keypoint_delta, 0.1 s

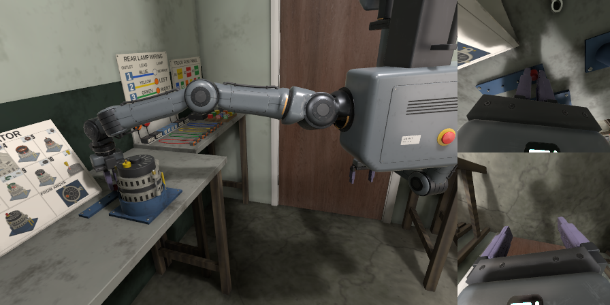R 673 704 1204, 0 100 0, -100 0 -5, 94. L -432 416 778, 0 100 0, 78 0 63, 16. Base. Camera 1288, -3 38 92, 100 7 0

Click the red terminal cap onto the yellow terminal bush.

R500500500 L500466500488500490512500510
